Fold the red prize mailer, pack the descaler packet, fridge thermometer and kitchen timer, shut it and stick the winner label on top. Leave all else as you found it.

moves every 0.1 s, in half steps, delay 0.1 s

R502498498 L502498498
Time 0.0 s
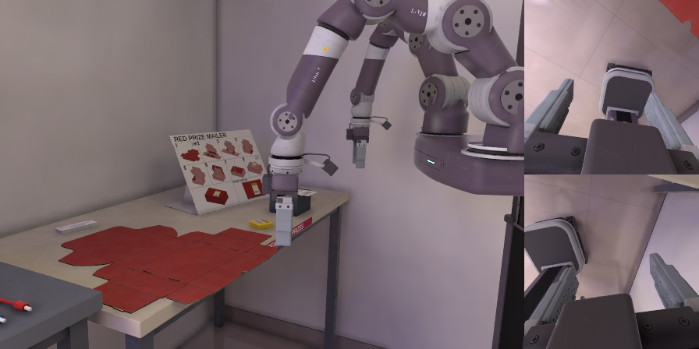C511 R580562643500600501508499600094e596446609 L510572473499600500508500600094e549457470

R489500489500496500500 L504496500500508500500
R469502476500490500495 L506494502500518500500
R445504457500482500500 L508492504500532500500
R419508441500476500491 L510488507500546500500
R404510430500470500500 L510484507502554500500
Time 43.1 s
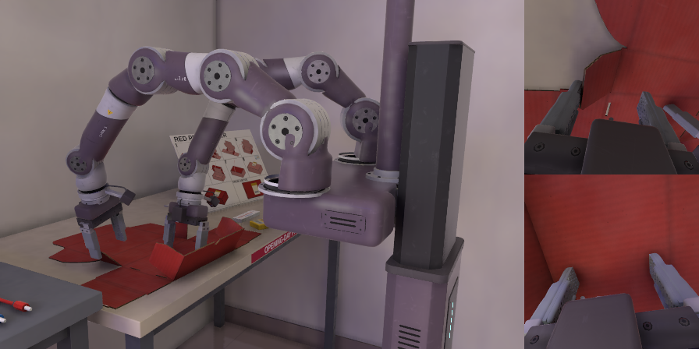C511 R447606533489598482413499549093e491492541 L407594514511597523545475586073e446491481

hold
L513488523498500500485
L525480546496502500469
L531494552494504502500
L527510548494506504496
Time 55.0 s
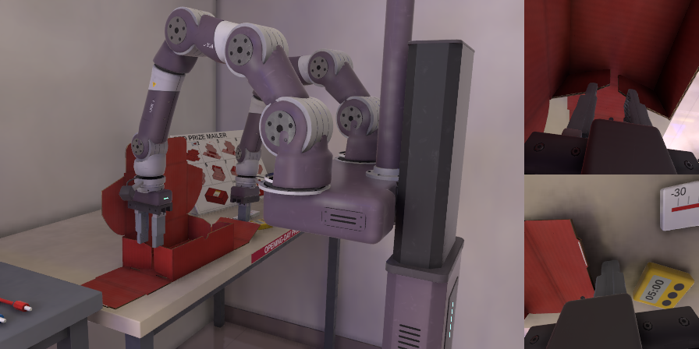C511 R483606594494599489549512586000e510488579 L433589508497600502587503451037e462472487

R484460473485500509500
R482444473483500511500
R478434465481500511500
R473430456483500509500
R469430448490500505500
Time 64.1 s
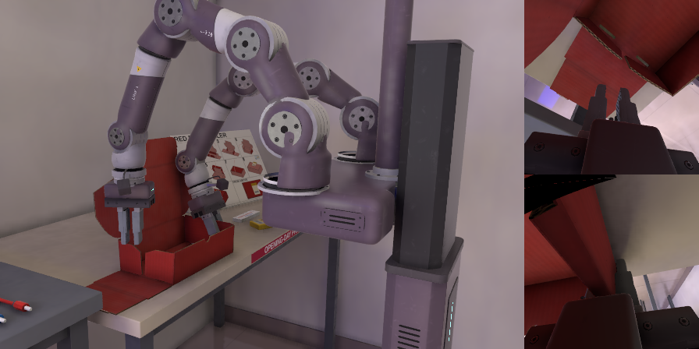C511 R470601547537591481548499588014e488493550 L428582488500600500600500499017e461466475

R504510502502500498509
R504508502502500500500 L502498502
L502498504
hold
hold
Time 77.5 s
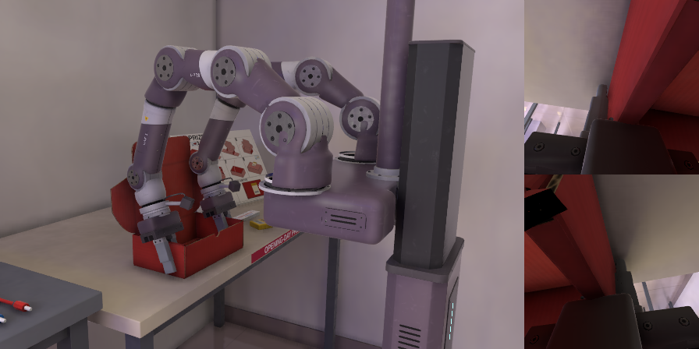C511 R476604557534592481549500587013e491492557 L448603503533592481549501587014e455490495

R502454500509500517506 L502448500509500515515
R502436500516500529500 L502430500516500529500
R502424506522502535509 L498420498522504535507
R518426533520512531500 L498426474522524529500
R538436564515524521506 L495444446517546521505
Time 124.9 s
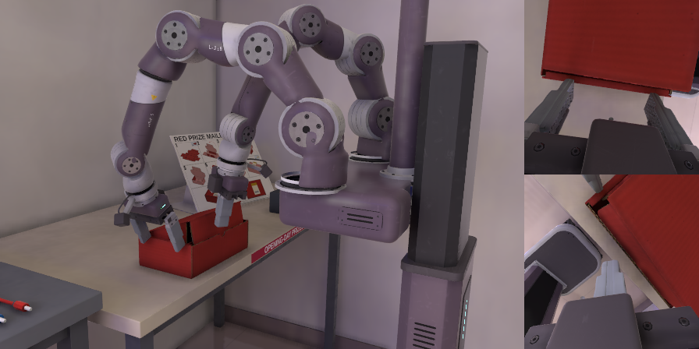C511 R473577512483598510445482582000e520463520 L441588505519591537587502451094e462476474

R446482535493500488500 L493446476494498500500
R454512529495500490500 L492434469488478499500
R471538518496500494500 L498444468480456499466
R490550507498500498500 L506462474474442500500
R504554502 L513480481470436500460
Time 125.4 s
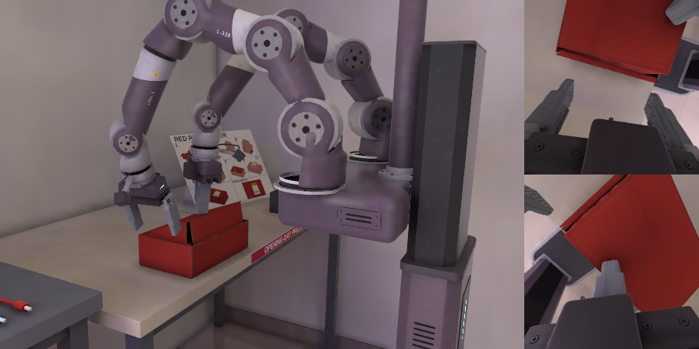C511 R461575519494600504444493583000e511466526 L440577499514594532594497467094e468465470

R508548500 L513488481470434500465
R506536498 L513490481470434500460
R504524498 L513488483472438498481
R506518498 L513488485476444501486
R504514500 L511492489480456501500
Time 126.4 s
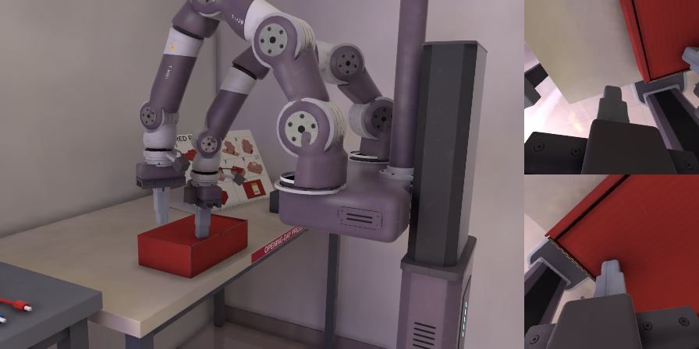C511 R461588519494600504444493583000e506475525 L444572491500600500586500551000e478456476

R531434542503490508500
R557452580507482514510
R570474601509478519508
R575492609511476521504
R577498609511476523500
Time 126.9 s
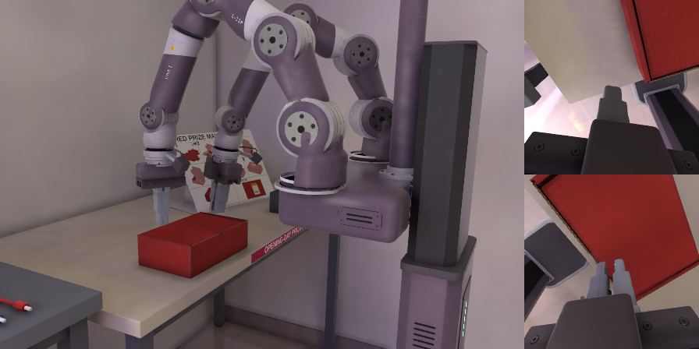C511 R471575534482598506436484575006e519460534 L444572491500600500586500551000e478456476

R576498601509476521503
R565498580509480517500
R548498561507486512500
R539498550505490508500
R537498552507490508504e531502522
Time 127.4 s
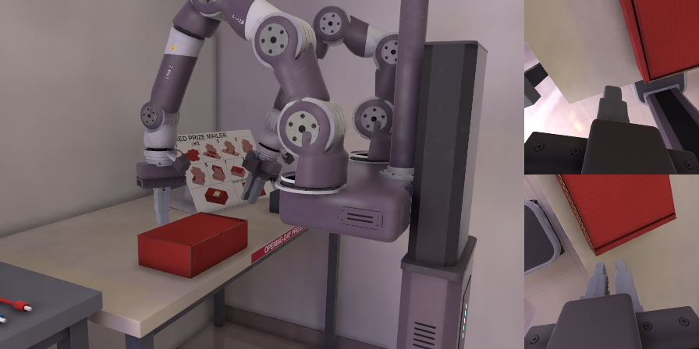C511 R489575559463593507427466559014e541460546 L445572491500600500586500551000e478456476

R548498571509484515500e522494539 Le500498502
R564496594511478521504
R576496605511478523500
R576496607511478523503
R576496607513476523500
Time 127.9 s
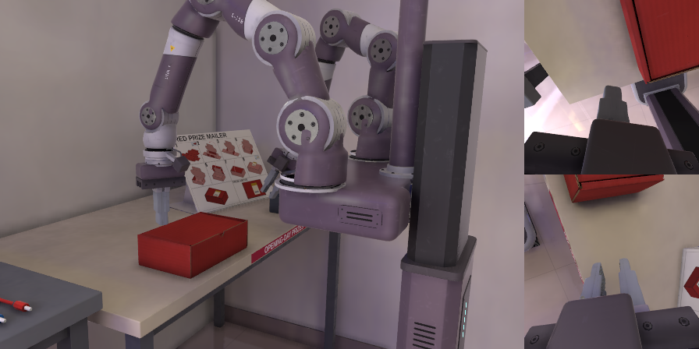C511 R503574581448585506424451543022e549460560 L444572491500600500586500551000e477456476

R576494607513476523504
R576496607513478523500
R578496607513478523503
R580496605511476521500
R580496605511476521504
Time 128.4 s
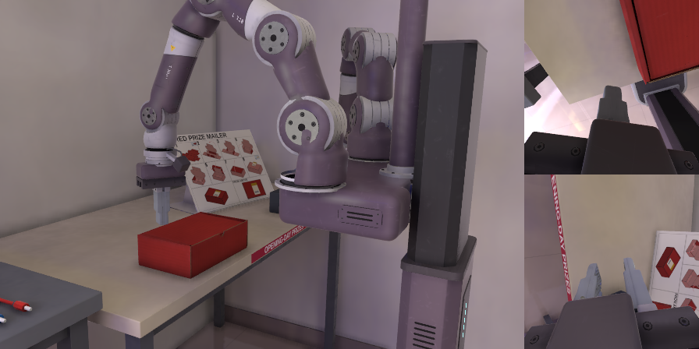C511 R524573611430571500430431520032e566468586 L444572491500600500586500551000e477456476

R580498605513476523500
R582498605513478523503
R576496599511478521500
R569496588509480519500e548580559 Le502500500
R556498570507486514500
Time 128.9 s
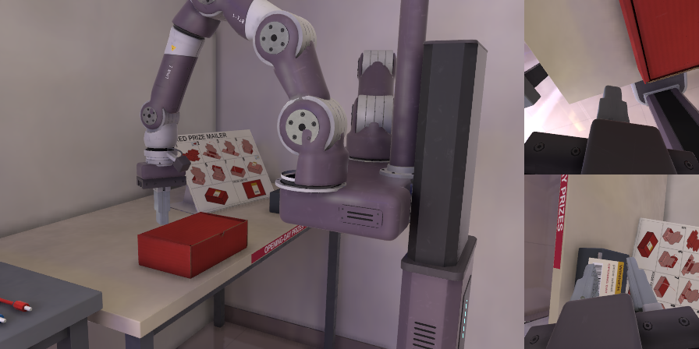C511 R545573640418556487444417498039e583488604 L445572492500600500586500551000e477456476

R539500549507490510500
R520498525
hold
hold
hold
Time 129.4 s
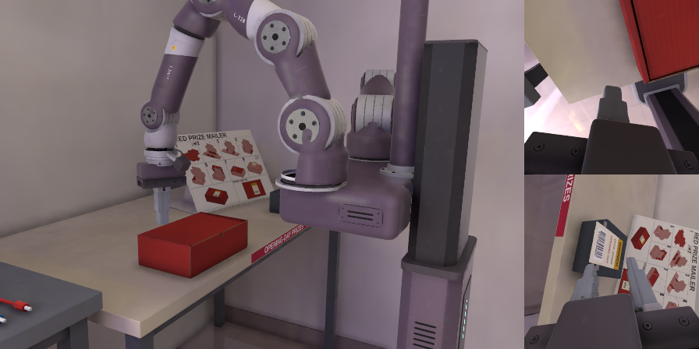C511 R554573651415550482451413490039e589500611 L445572492500600500586500551000e477456476

R502498500500500500500
hold
R500502496500500504500
R496514494497498512500
R494530494495496522495
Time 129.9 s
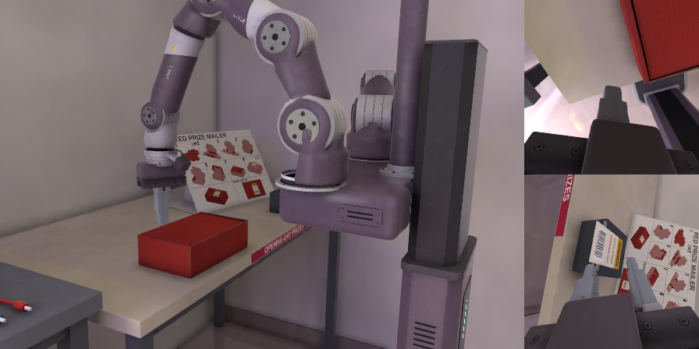C511 R554573651415549482452413490039e589501611 L445572492500600500586500551000e477456476

R494548494492494534500
R491556491492494540496
R481552487492496538500
R473540482494496532500
R463522482497498520500
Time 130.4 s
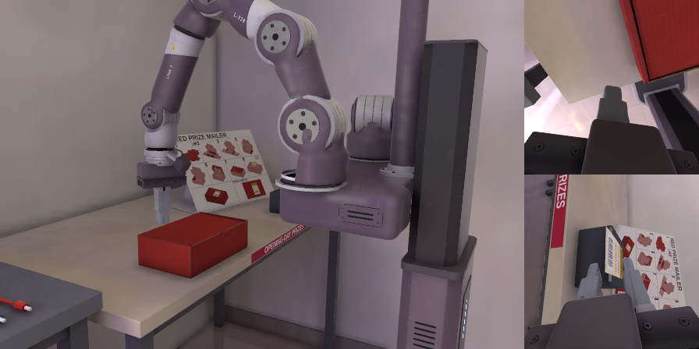C511 R552586650406521474480402495030e590533611 L445572492500600500586501551000e478456476

R459508483499500510496
R463500486500502506500
R471500490500502502474
R486498495
R496502496498500500500
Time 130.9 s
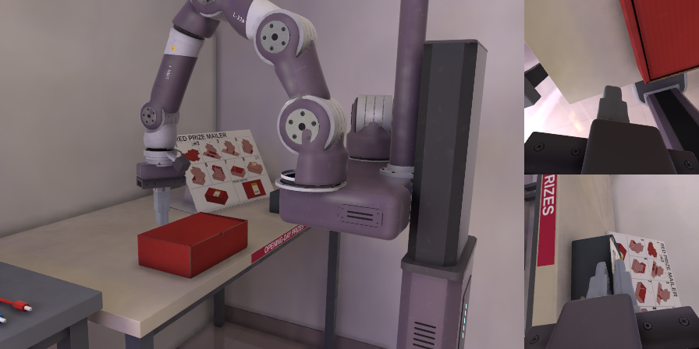C511 R542589646404510473491401497001e586539611 L444572492500600500586500551000e477456476

hold
hold
hold
R498482496
R500458494
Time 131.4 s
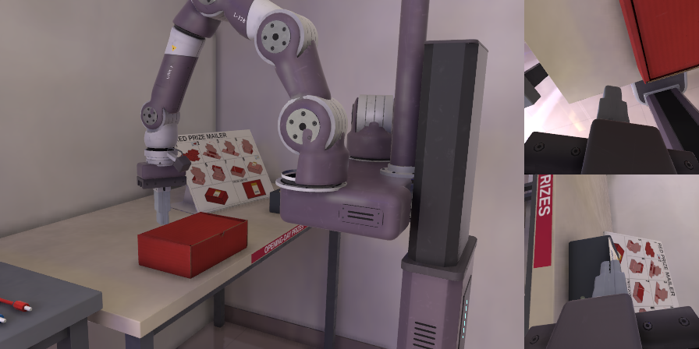C511 R542588646404508473492400497000e586539611 L445572492500600500586500551000e477456476

R505428490502498496500
R503412480502500494500
R477426450
R445450418
R426470401
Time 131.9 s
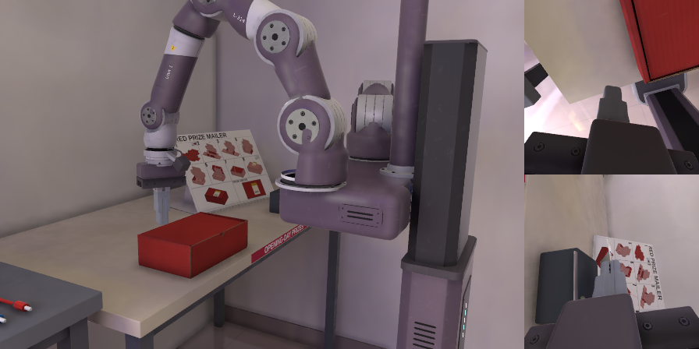C511 R540572641404512474489401497000e585513612 L445572491500600500586500551000e477456476

R420482397
R418486395502498500500
R418486395
R418486395500500500500
R418488393
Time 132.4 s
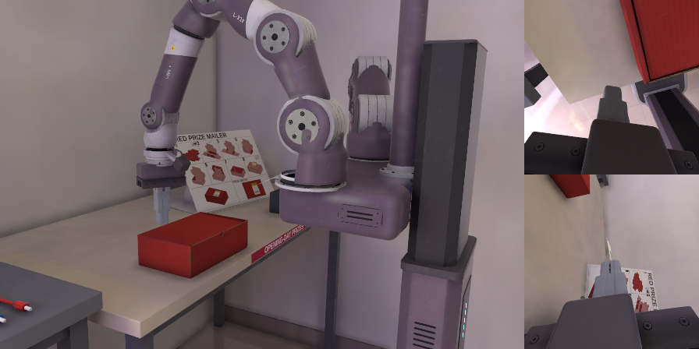C511 R517567613404512474489401496000e572495606 L444572492500600500586500551000e478456476

R418488393
R420486395500500500500
R420488395
R418488395
R418488397500500500500e391492445 Le502500500
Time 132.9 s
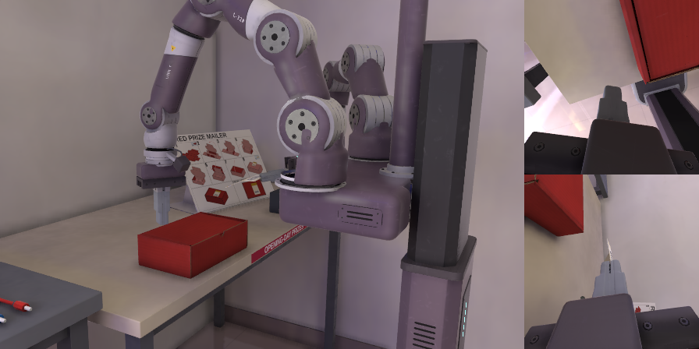C511 R494564584404512475488401496000e551489597 L444572492500600500586500551000e478456476

R420488397e388492431 Le502502500
R420490397502502500500e387492409 Le502502500
R420490397
R426488403
R435490414
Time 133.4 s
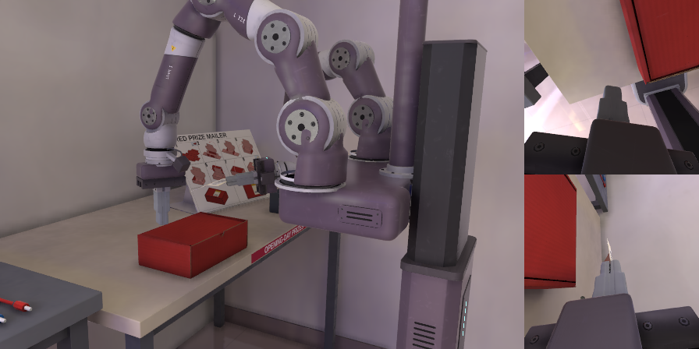C511 R471562555404513476488401496000e522486574 L444572491500600500586500551000e478456476

R450492435
R467492458500502500500
R483494479
hold
hold
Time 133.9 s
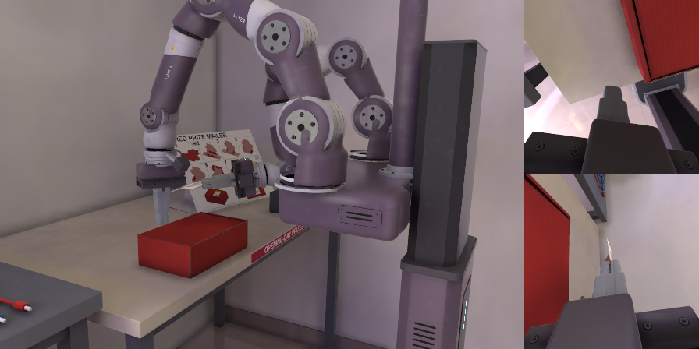C511 R459560540404513477488401496000e512484554 L444572491500600500586500551000e478456476

R502498500e500500504 Le492496503
Re500500500
hold
hold
hold
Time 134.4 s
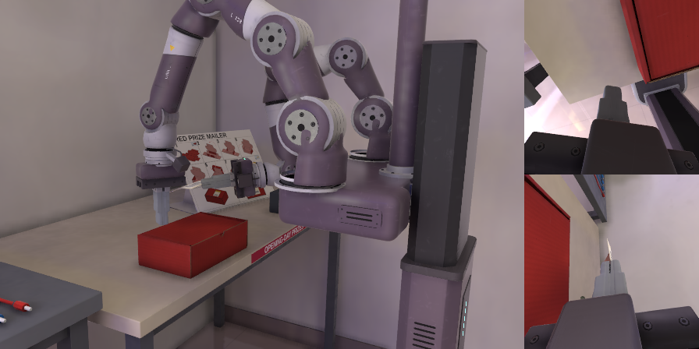C511 R459560539404513477488401496000e512484554 L444572491500600500586500551000e477455476

hold
hold
R504498498
hold
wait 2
B496500500
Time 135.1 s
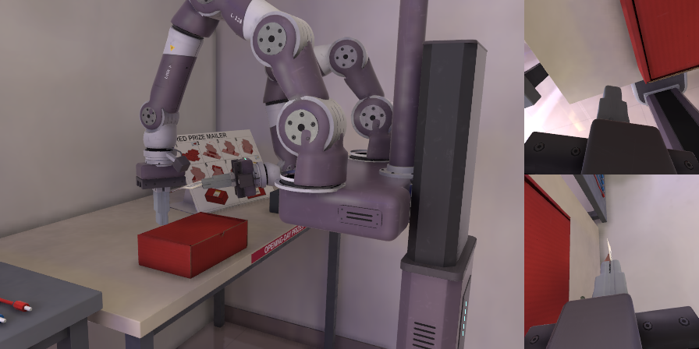C511 R459560539404513477488401496000e512484554 L444572491500600500586500551000e477455476

B485500500
B475500500
B475500500
B485500500
hold
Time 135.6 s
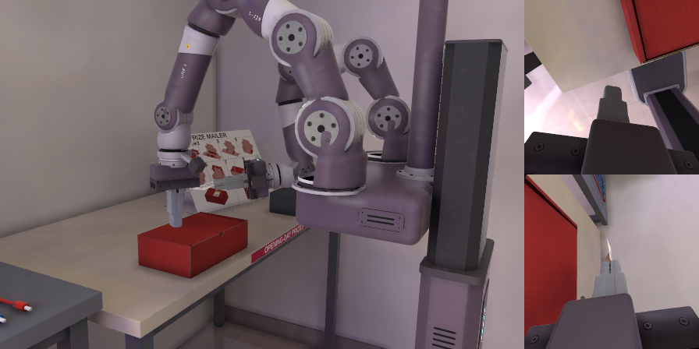C511 R469559534403512477488401496000e519484550 L454571486499600500586501551000e485455472

hold
hold
hold
hold
hold
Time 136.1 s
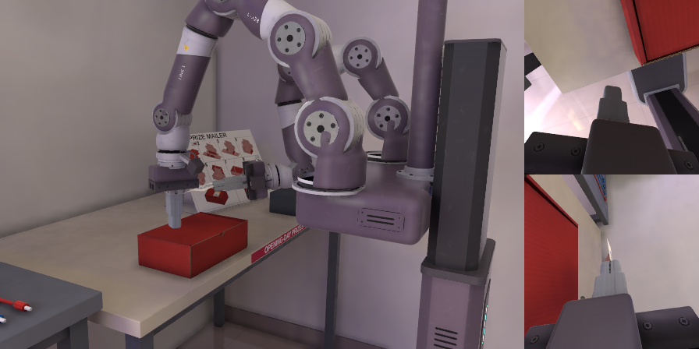C511 R467560535404513477488401497000e520484549 L453572487500600500586500551000e485455471

hold
R498500502
hold
R504500498 L502498500
R504518498 L503498518504496500500
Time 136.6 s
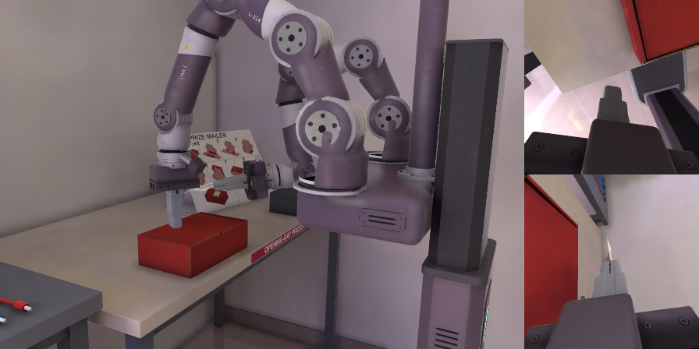C511 R467560535404513477488401497000e520484549 L453572487500600500586500551000e486455471

R504542498 L499498542506490500500
R504552500 L494498570510484501500
R504550500 L492496596516478501500
R506532500 L493496614520474501500
L490494624522472499500
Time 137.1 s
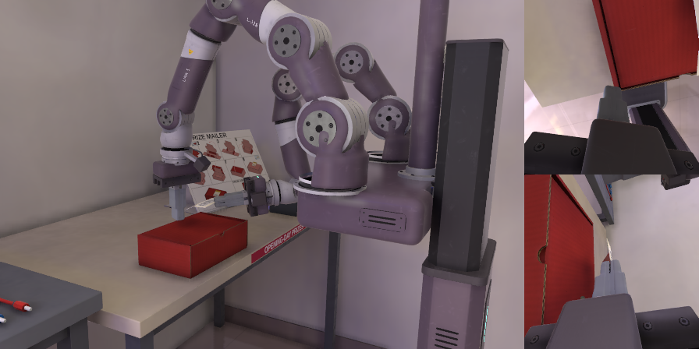C511 R468572534404512477488401497000e517496550 L451572505498600509578495563000e486457477

L490494628522470499500
L490496628522470501500
R500500500 L491494618522472501500
L491494606520476501500
R502498498 L493494582516482501500
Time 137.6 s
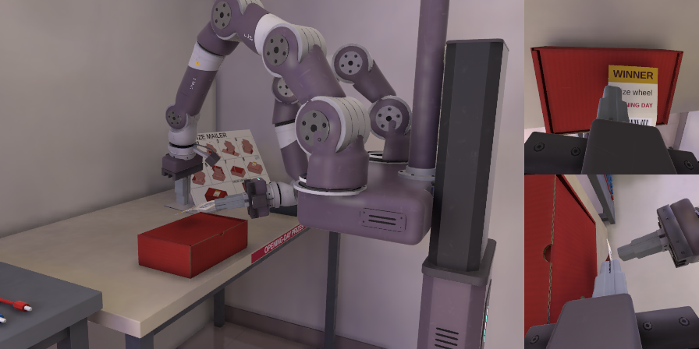C511 R468572535403513477488401497000e517497550 L448571538493596526558482579000e486464490

R502498498502498500500 L496494558512486501500
L498496532508492500500
R502498498500500500500
hold
L502498498502500500500
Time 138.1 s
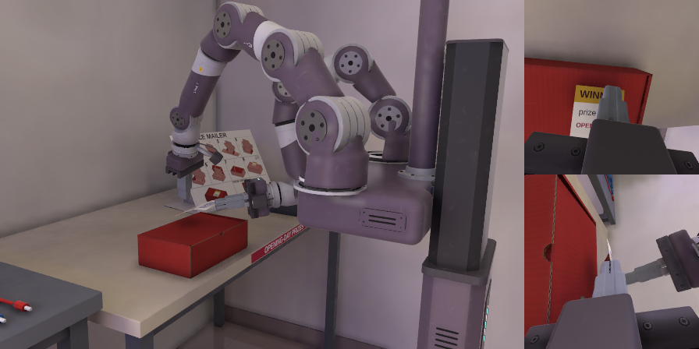C511 R468572535404513477488401496000e517497551 L446570549491594532551477583000e486468495

hold
hold
R500522500498500496500 L500516500
R502544500496500494500 L500532500
R502548500495500492500 L500542500
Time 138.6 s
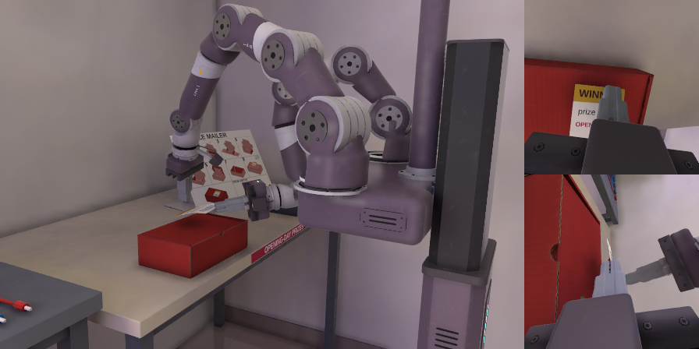C511 R468576535404514476486401497000e516498551 L447573549491594532551477583000e486469496

R502542500497500492500 L502544498
R502524498 L502538498
R502506498 L502532498
L502522498
L502514498
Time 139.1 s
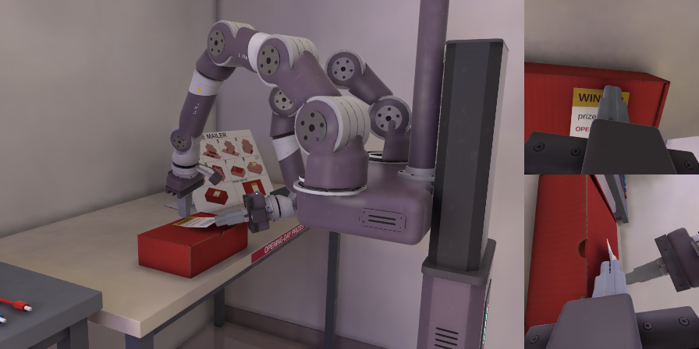C511 R468583535405518476482402499000e515505551 L446584549491594532551477583000e483476499

L502510498
L502508498
L502510498
L502514498
hold
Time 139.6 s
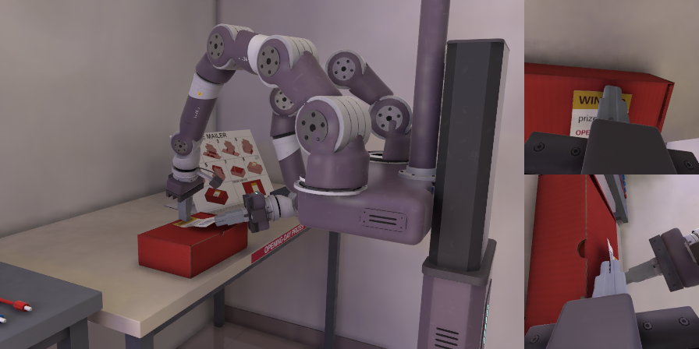C511 R468583535405518476482402499000e515505551 L446585549491594533551476582000e482478499

hold
R502496498500500500510 L500510498
R504494500 L500508498
R518492503 L502506500
R534490506
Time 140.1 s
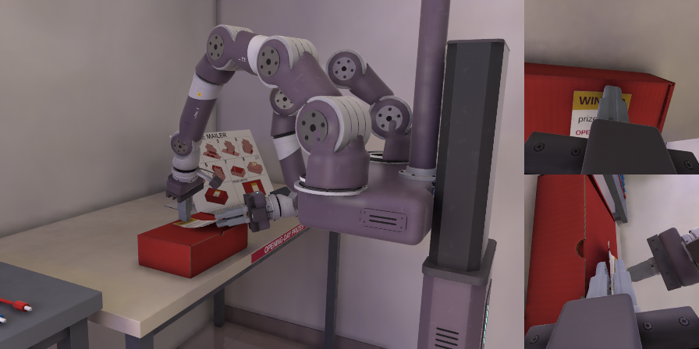C511 R469582535405517476482402500010e515505552 L446586549491594533551476583000e482478499

R545488511
R551484517500500500522 L502502498
R554468531 L502494498
R555450543500500502519 L506486496
R553446547 L521486489
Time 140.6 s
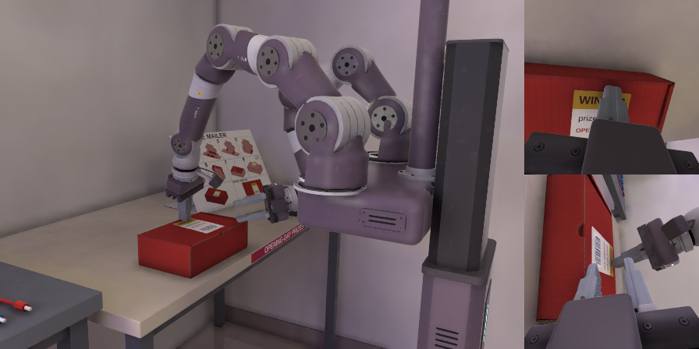C511 R482577541405518476481402499047e522501561 L446585549491594532551477583000e482478499

R549448545500498502509 L531496482
R538458534 L523504485
R525472524 L510508493
R509486513 L502512496
L500510498
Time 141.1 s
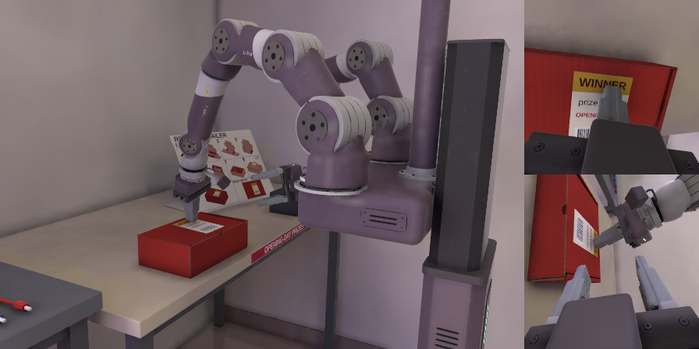C511 R493566552405518476482402499060e538489577 L451585547491594533551477583000e485475498

R500498498500500500500
hold
L502494496
L506486494
L519488489
L529496482
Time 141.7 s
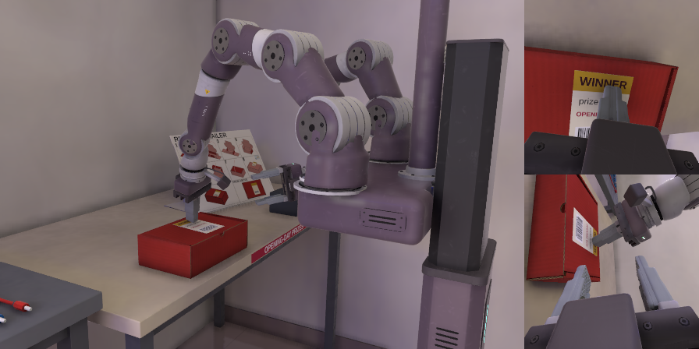C511 R492566552405518476481402499060e539489577 L452585547491594532551477583000e485475498

L523504485
L510508493
L504510496
L502510498
hold
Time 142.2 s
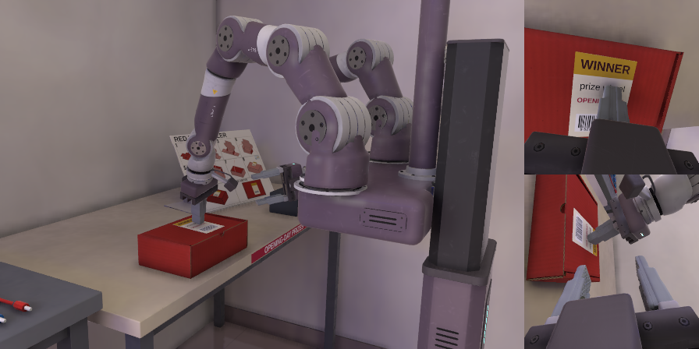C511 R493566552405518476482402499060e539489577 L456586544491594533551477583000e487474497

L502502498
L502494498
L506486494
L519488489
L529496482
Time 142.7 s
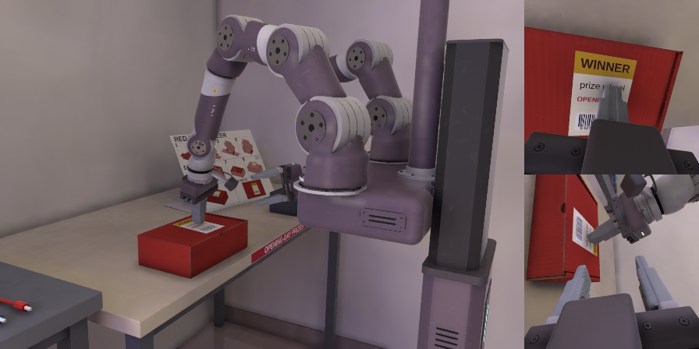C511 R492566552405518476481402499060e539489577 L457585544491594532551477583000e488473497

L523504485
L510508493
L504510496
L502510498
hold
